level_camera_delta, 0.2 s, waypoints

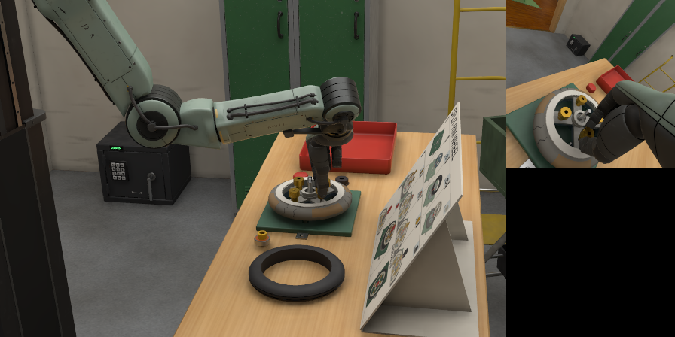R 108 724 1527, 0 100 0, -7 0 100, 6, tips 20 38 149, 21 73 150, 8 53 76, -14 51 68. Camera 804, -2 41 91, 100 5 0

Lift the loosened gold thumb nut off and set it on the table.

R500500499500500500494t502515496i502486496m500500500r500500500
